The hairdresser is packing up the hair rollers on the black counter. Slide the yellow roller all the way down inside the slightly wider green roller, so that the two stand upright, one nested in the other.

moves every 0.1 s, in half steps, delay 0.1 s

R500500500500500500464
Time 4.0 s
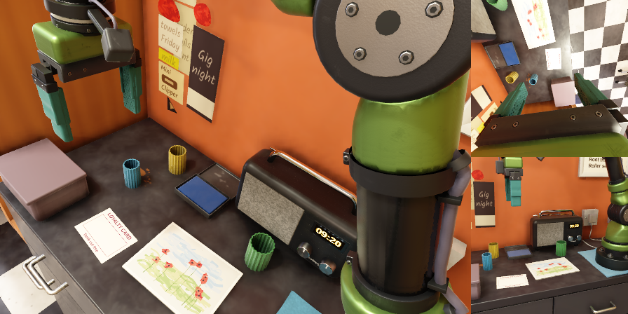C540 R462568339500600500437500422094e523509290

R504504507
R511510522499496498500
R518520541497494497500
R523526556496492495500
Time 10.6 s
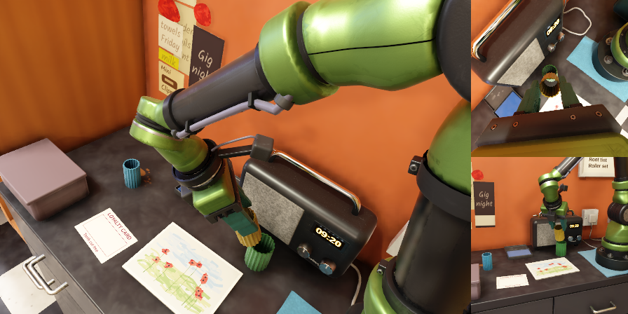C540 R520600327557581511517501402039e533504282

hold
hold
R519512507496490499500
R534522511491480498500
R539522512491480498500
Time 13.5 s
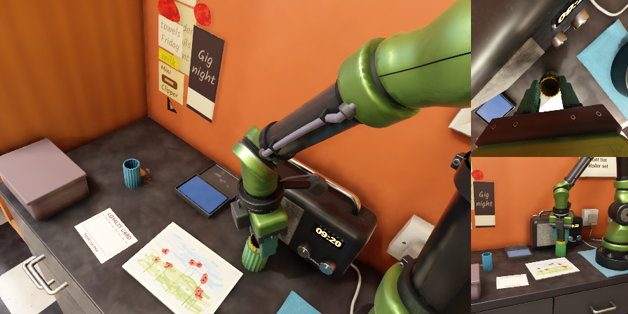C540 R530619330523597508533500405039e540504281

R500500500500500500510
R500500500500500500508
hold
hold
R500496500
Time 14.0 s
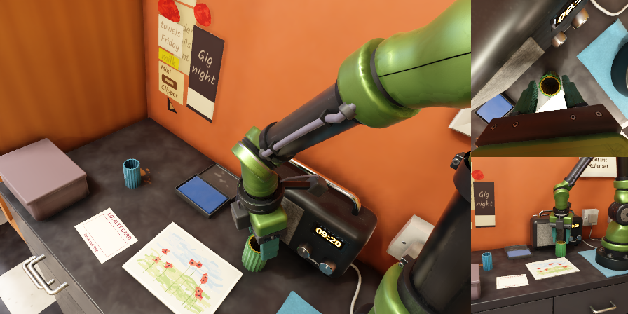C540 R530619330523597508533500405047e540504281

R500476500
R498452501500500500540
R491424498500498500540
R488406495500500500540
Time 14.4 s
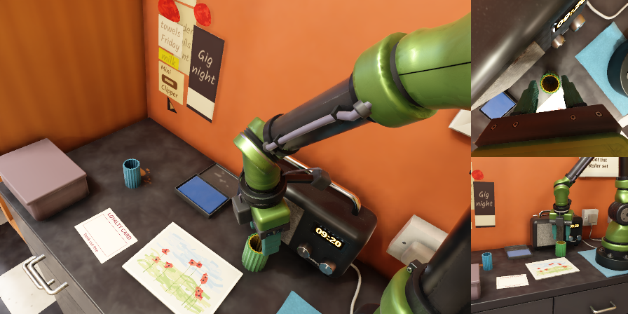C540 R530613330523597508532500405047e543503277

R486412496500500500540
R489432497500500500533
R491456498
R495476497
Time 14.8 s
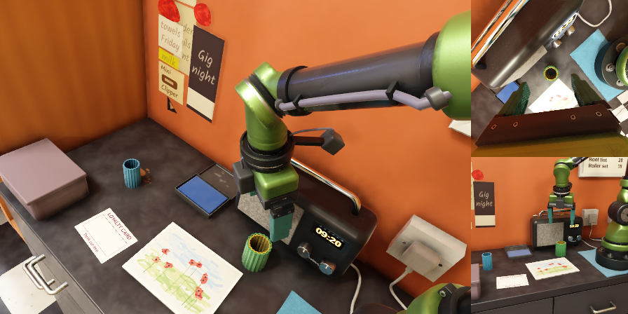C540 R527596329522597509533501406090e552503266

R498490499
hold
hold
hold
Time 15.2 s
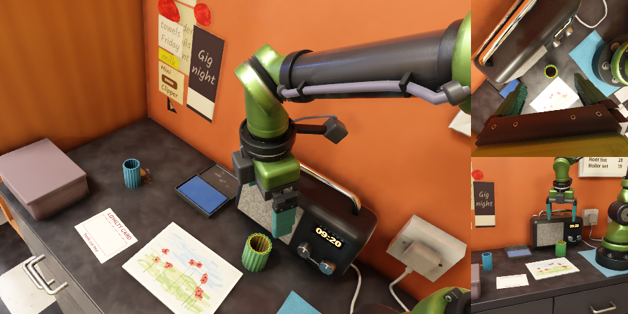C540 R527592329522597509533501406094e552503265

hold
hold
hold
hold
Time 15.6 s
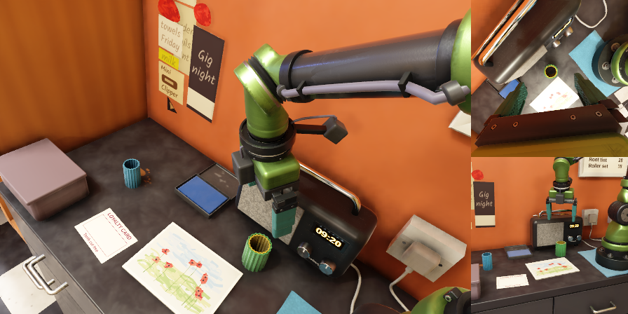C540 R527592329523597508533501406094e552503265

hold
hold
hold
hold
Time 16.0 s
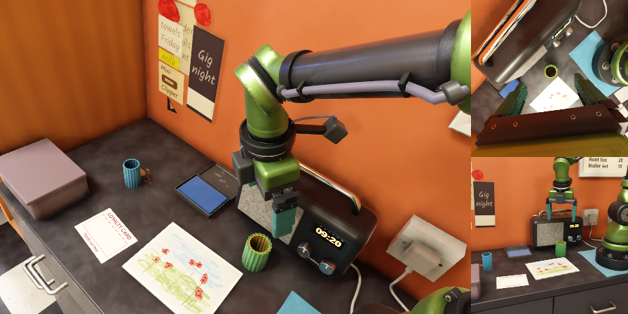C540 R527592329523597508533501406094e552503265

done
